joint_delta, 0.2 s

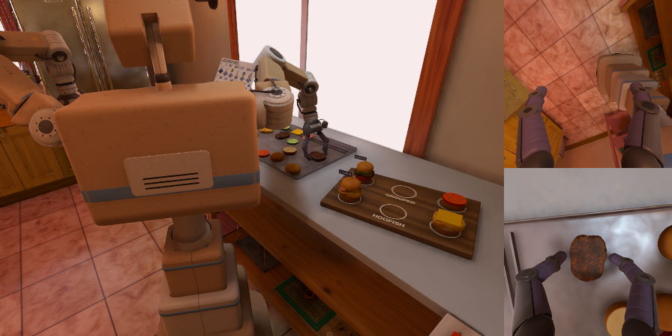R joints 109 2 125 86 47 38 65, 326 -517 20, -32 -12 -94, -36 93 0, 67, tips 0 -42 146, 0 41 146. L joints -22 136 38 115 -74 39 -124, 330 370 209, 0 0 -100, 0 -100 0, 126, tips 0 75 146, 0 -74 147. Torso joints 481. Base. Camera -713 -129 572, 87 -9 -49, -13 -99 -5

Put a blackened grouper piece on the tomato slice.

R500500500501500500500491t500505500i500495500 B500500500
